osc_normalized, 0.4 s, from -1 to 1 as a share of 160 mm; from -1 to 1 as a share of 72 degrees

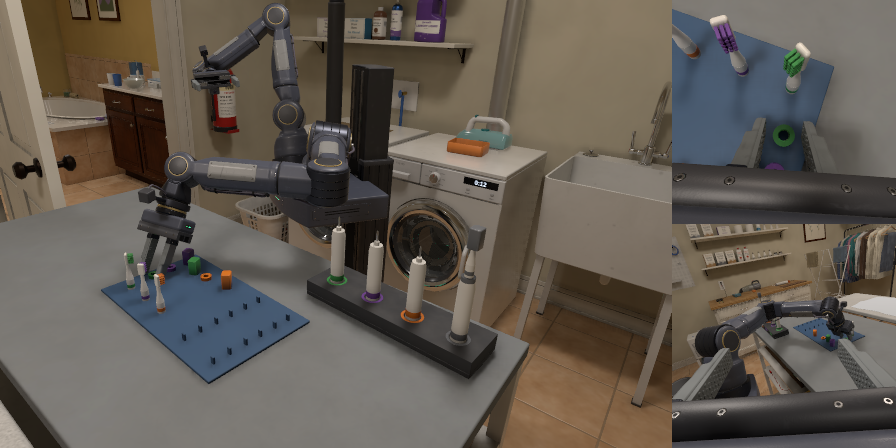R 316 -117 334, -5 100 -7, 100 5 -8, 110. L 552 460 24, 40 36 -84, 68 -74 0, 37. Base. Camera 508 1372 502, -35 -85 -40, -93 36 3

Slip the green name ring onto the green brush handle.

[0.000, 0.000, 0.000, 0.000, 0.000, 0.000, -1.00, -0.004, 0.000, -0.001, 0.000, 0.000, 0.000, 0.96, 0.000, 0.000, 0.000]
